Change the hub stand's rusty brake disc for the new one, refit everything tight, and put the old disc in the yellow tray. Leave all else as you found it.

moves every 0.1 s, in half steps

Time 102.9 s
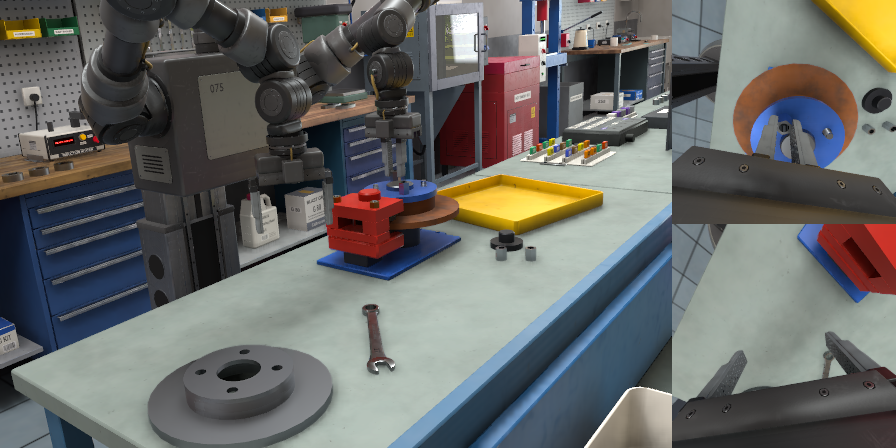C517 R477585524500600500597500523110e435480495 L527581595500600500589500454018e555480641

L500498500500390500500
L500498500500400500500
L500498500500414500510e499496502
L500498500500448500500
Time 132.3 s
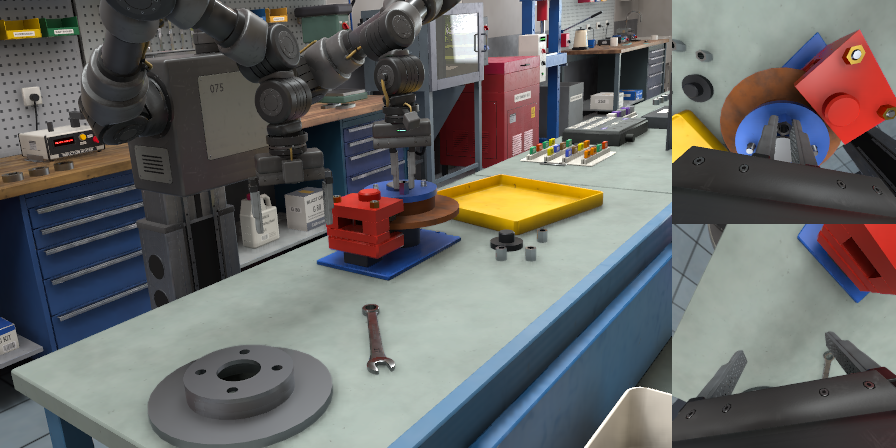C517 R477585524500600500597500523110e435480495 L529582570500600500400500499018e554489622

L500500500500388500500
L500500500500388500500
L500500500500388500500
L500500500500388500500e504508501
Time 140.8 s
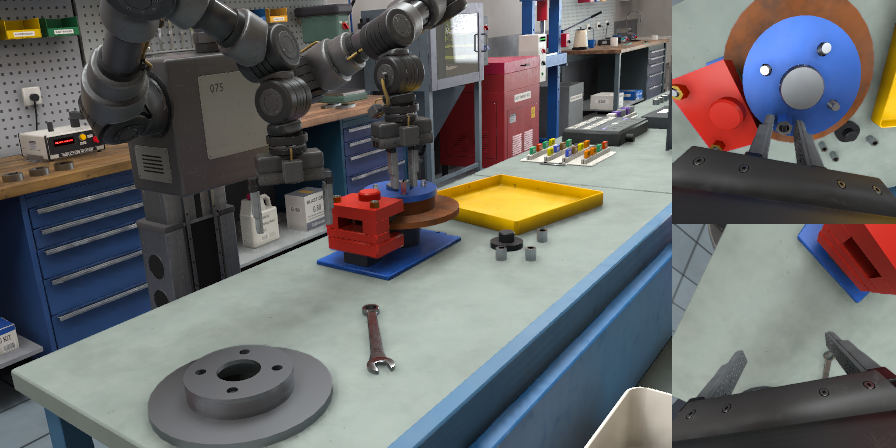C517 R477585524500600500597500523110e435480495 L529581570500600500595500531028e556493622

L499500502500536500500
L500500500500570500500
L500500500500594500500e495488503
L500500500500608500500
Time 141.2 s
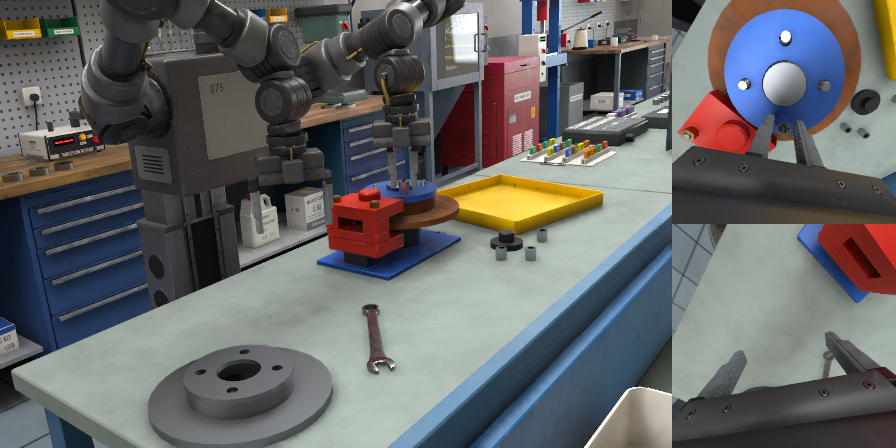C517 R477585524500600500597500523110e435480495 L529582570500600500597500477028e555492622

L500498500500612500500
L500498500500612500500e494486501
L500500500500612500500
L500500500500610500500
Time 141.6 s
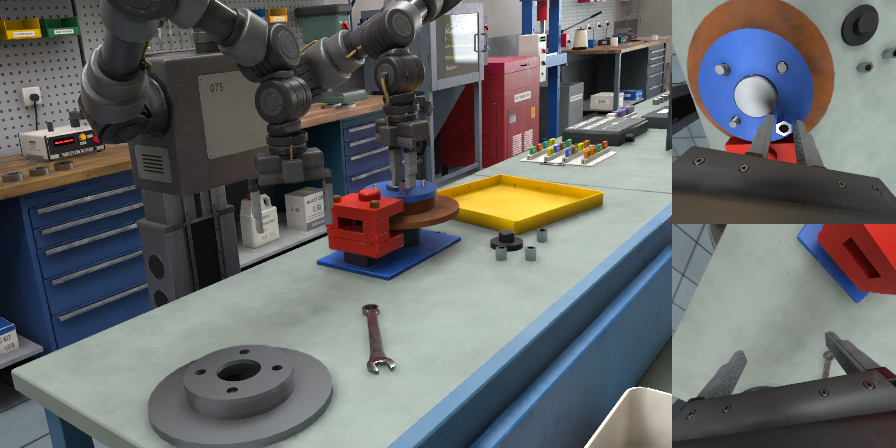C517 R477585524500600500597500523110e435480495 L529582570500600500549500413028e554489622

L500500500500612500500e492486501
L500500500500612500500
L499500502500612500500
L499500502500610500500e492486501
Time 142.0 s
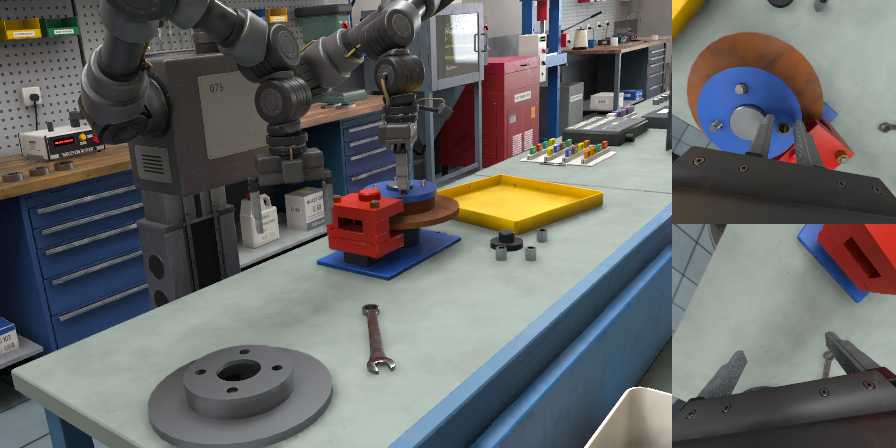C517 R477585524500600500597500523110e435480495 L529582571500600500468500405028e552487622

L500498500500610500500
L500498500500612500500
L500500500499612502500e492486501
L500500500500612500500
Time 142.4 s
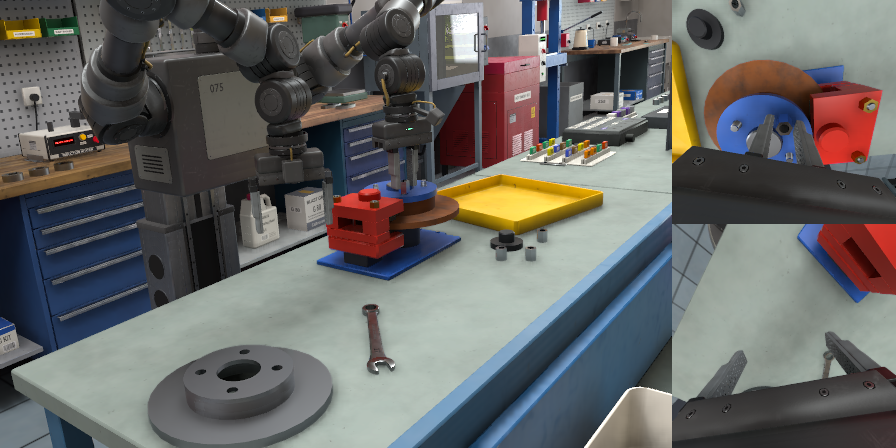C517 R477585524500600500597500523110e435480495 L529581570500600500408500460028e550484622

L500500500498612499500
L500500500500610500500
L500500500500612500500e489486501
L500500500500612500500
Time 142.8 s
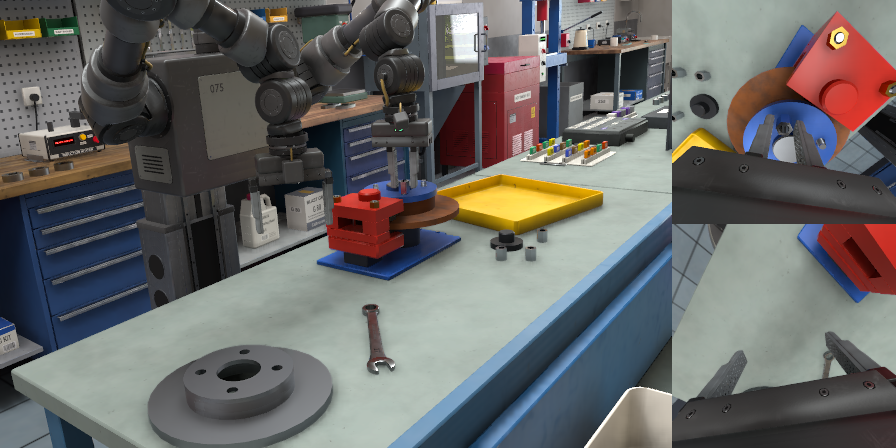C517 R477585524500600500597500523110e435480495 L529582570500600500409500542028e548481622

L499498502500612500500
L500498500500610500500
L500500500500610500500e488486499
L500500500500610500500
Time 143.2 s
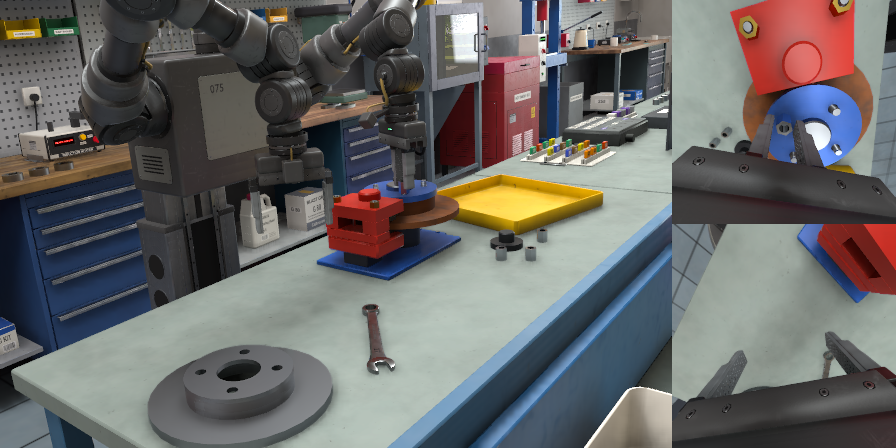C517 R477585524500600500597500523110e435480495 L529581570500600500469500595028e546479622

L500500500500602500500
L500500500500586500500e491490498
L500500500500550500500
L499500502500518500500
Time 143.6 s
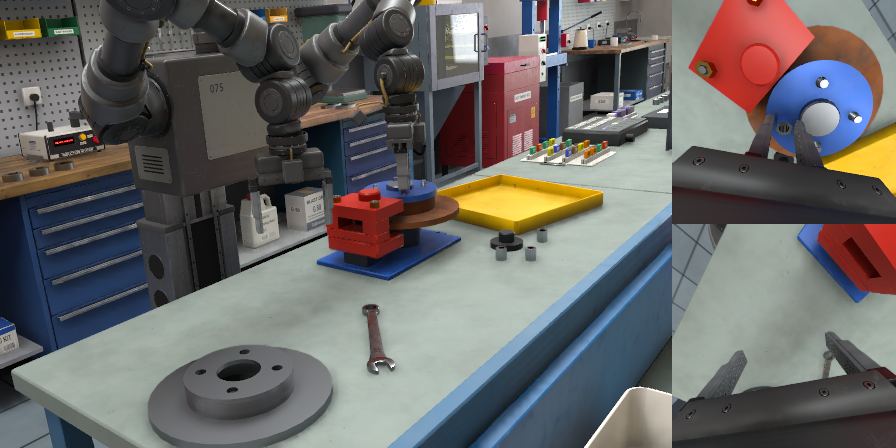C517 R477585524500600500597500523110e435480495 L529582570500600500520500598028e544477621

hold
L500498500500500500482
hold
hold
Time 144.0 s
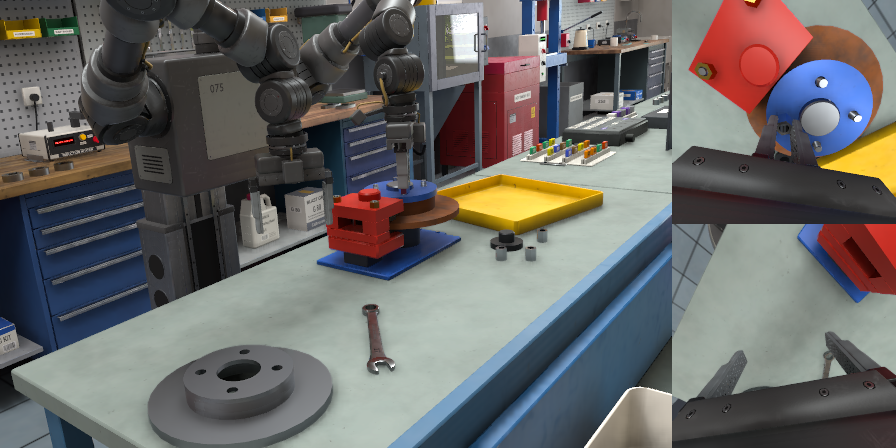C517 R477585524500600500597500523110e435480495 L529581570500600500520500598018e544477621

hold
hold
L500500500502500501492
hold
hold
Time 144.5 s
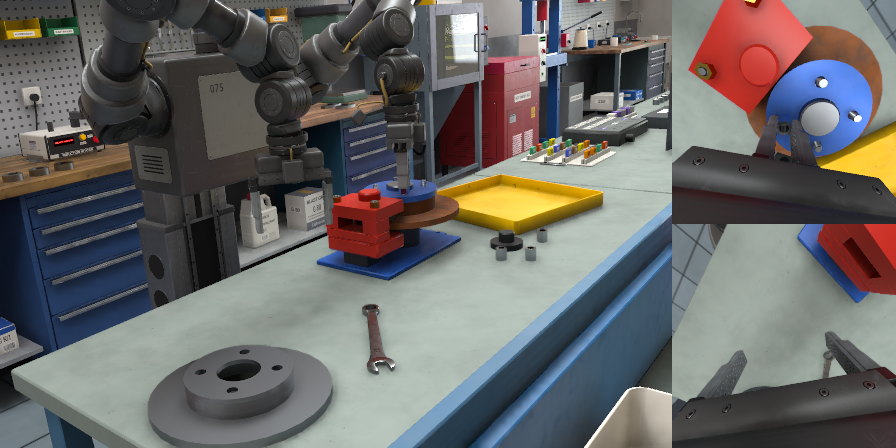C517 R477585524500600500597500523110e435480495 L529581570500600500520500598018e544477621

L500500500500464500500
L500500500500426500500
L500500500500404500500e509508502
L500500500500394500500
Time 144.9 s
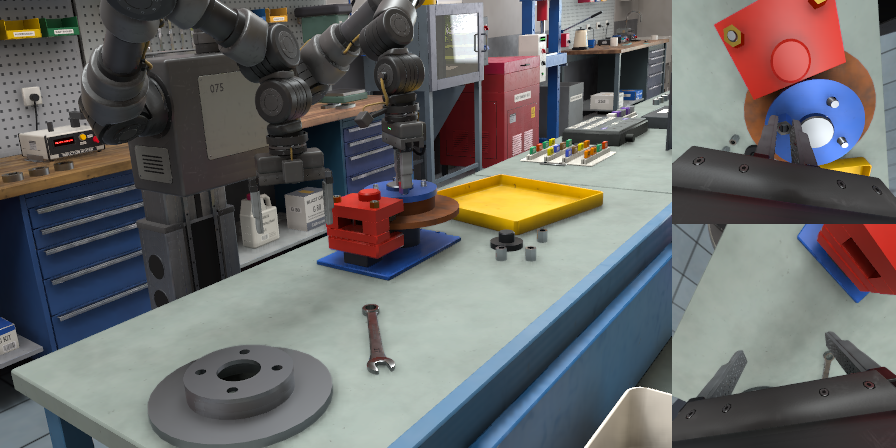C517 R477585524500600500597500523110e435480495 L529581570500600500465500594018e545478622

L500500500500390500500
L500500500500388500500e510512503
L500500500500388500500
L500500500500388500500
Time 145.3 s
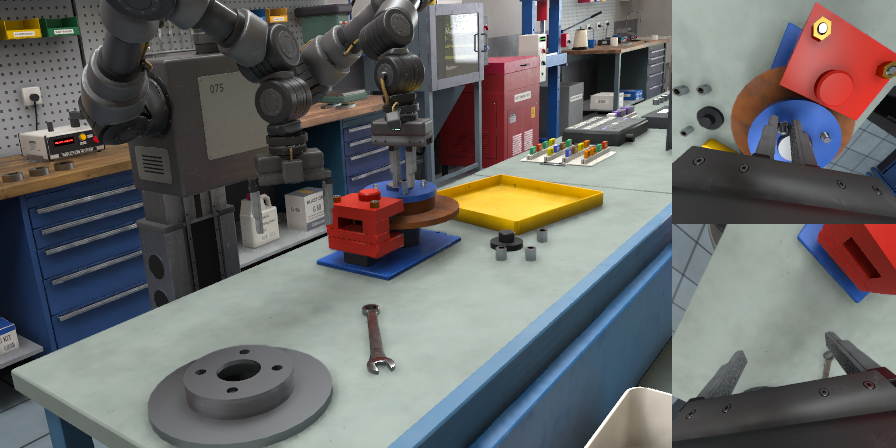C517 R477585524500600500597500523110e435480495 L529581570500600500407500537018e548481622

L500500500500388500500e509510502
L500500500500390500500
L500500500500388500500
L500500500500388500500e509510502
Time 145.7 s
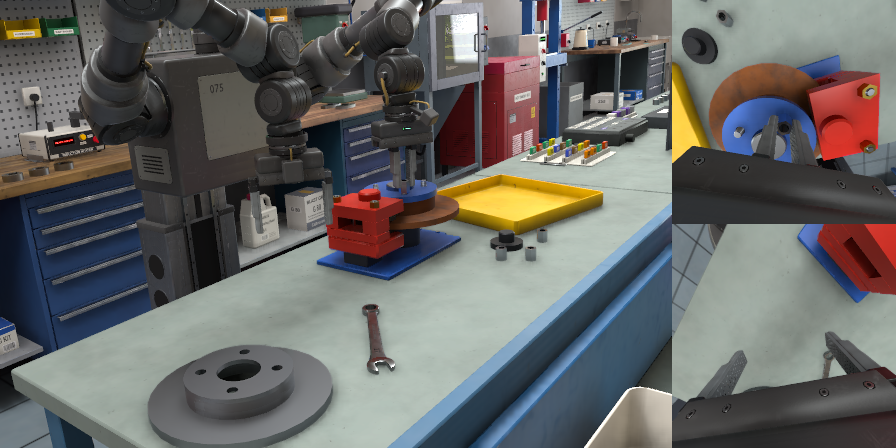C517 R477585524500600500597500523110e435480495 L529581570500600500410500457018e550484622

L500500500500390500500
L500500500500388500500
L500500500500390500500e507510501
L500500500500390500500
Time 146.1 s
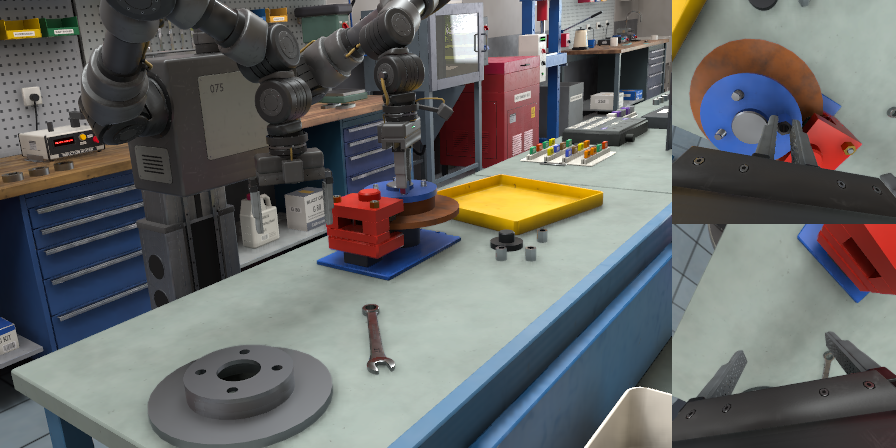C517 R477585524500600500597500523110e435480495 L529581570500600500471500404018e552486623

L500500500500390500500
L500500500500388500500e507512501
L500500500500388500500
L500500500500390500500
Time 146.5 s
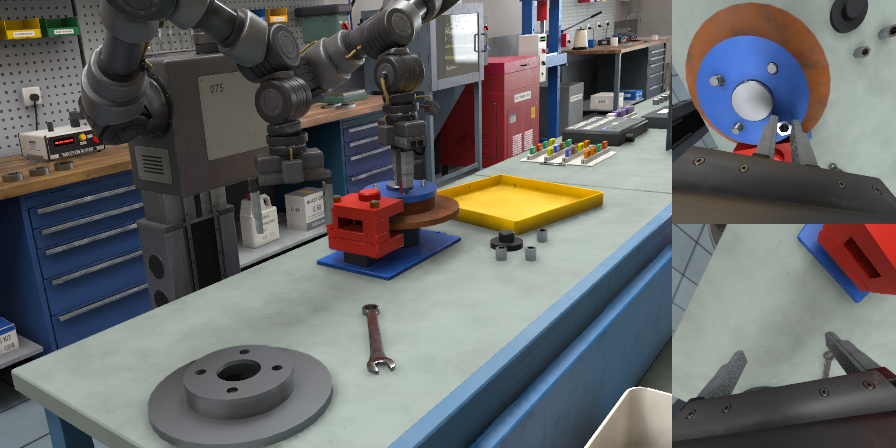C517 R477585524500600500597500523110e435480495 L529581570500600500551500414018e553489623

L500500500500388500500e507510501
L500500500500386500500
L500500500500388500500
L500500500500392500500e504506501
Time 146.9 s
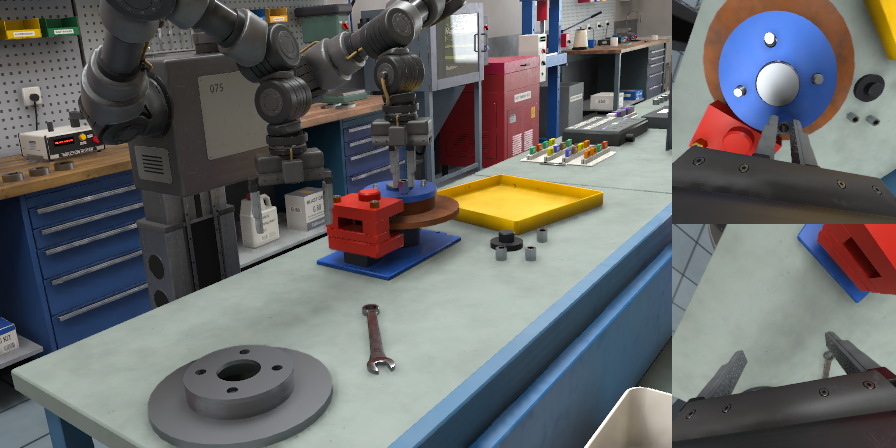C517 R477585524500600500597500523110e435480495 L529581570500600500598500481018e555491623

L500500500500398500500
L500500500500414500510
L500500500500450500500
L500500500500482500500
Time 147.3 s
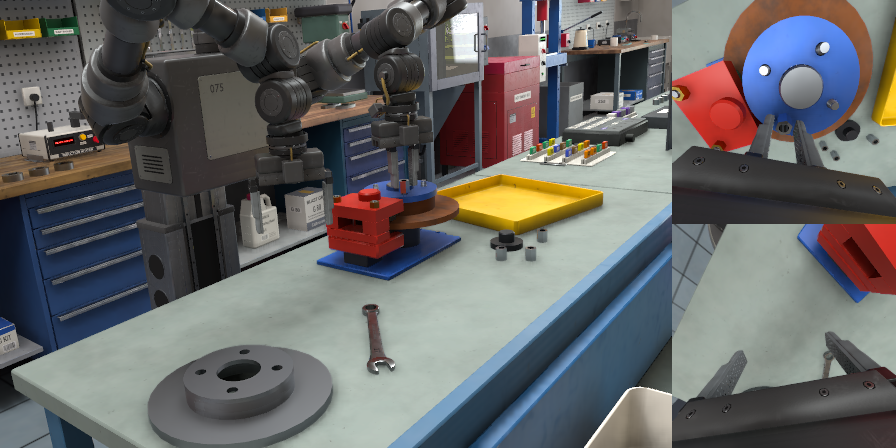C517 R477585524500600500597500523110e435480495 L529581570500600500595500531028e556493622

L499500502
L499500502500506500500
L500500500500536500500
L500500500500570500500
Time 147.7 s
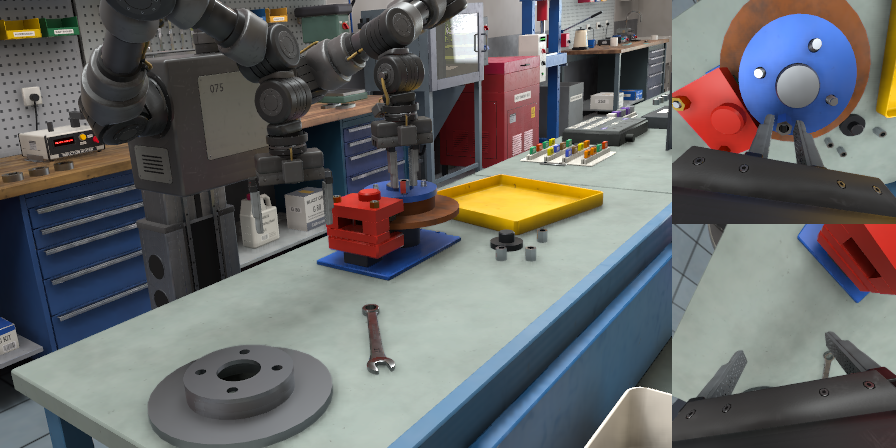C517 R477585524500600500597500523110e435480495 L529581570500600500599500514028e556493622

L500500500500594500500e493486502
L500500500500606500500
L500498500500610500500
L500498500500612500500e493486499
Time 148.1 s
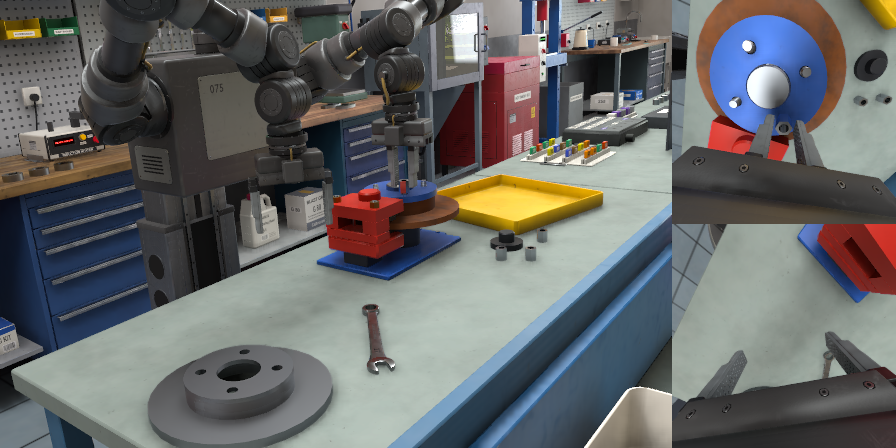C517 R477585524500600500597500523110e435480495 L529581570500600500580500440028e555491623

L500500500500612500500
L499500502500612500500
L499500502500610500500e492486501
L500500500500610500500
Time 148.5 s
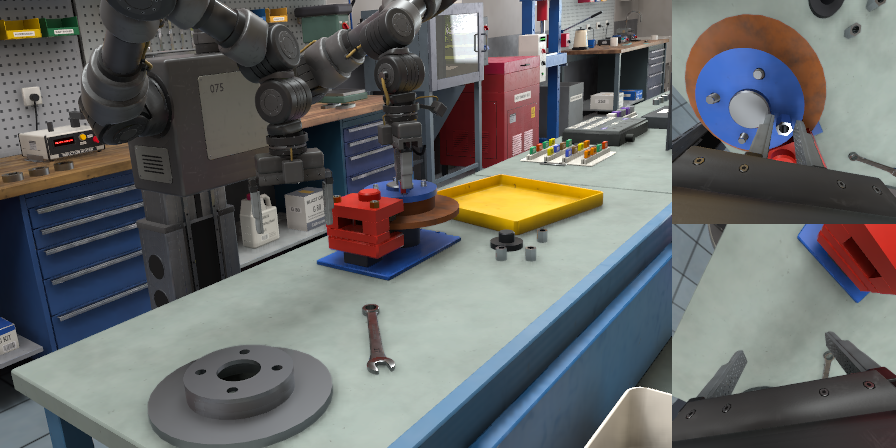C517 R477585524500600500597500523110e435480495 L529581570500600500509500400028e553488623

L500500500500610500500
L500500500500610500500e492486501
L500498500500612500500
L500498500500612500500
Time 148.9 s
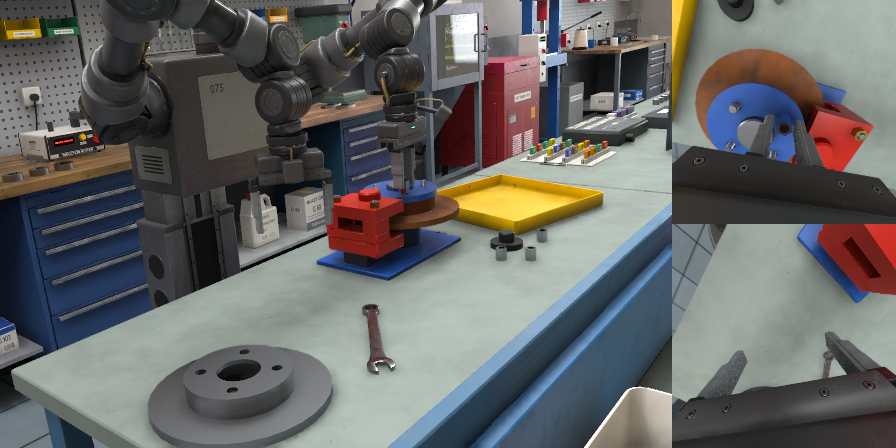C517 R477585524500600500597500523110e435480495 L529581570500600501432500427028e551485622

L500500500499610502500
L500500500499612502500e492486501
L500500500498610499500
L499500502498610499500
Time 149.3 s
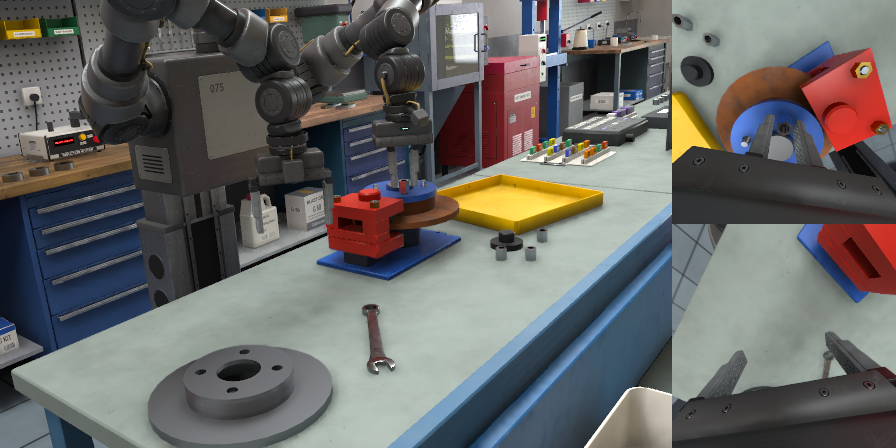C517 R477585524500600500597500523110e435480495 L529581570500600500400500501028e549482622

L499500502500610500500e490486500
L500498500500612500500
L500500500500612500500
L500500500500612500500
